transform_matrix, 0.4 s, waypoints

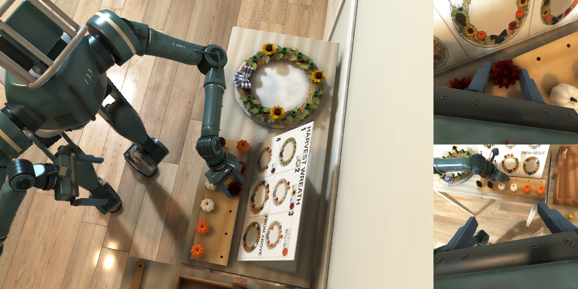R 357 -120 1126, 47 60 -65, 80 -59 3, 110. L 587 180 827, 57 -3 -82, -5 -100 0, 51. Base. Camera 854 -151 2336, -26 25 -93, 73 69 -2
right matrix: 0.365 0.804 0.470 0.357 0.534 -0.594 0.602 -0.120 0.763 0.031 -0.646 1.126; gripper: 0.110
left matrix: 0.818 -0.050 0.573 0.587 -0.040 -0.999 -0.030 0.180 0.574 0.002 -0.819 0.827; gripper: 0.051
base: 0.000 0.000 0.000

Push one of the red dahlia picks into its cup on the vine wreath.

right matrix: 0.365 0.804 0.470 0.357 0.534 -0.594 0.602 -0.121 0.763 0.031 -0.645 1.126
left matrix: 0.817 -0.050 0.575 0.586 -0.039 -0.999 -0.032 0.180 0.576 0.004 -0.818 0.828; gripper: 0.044
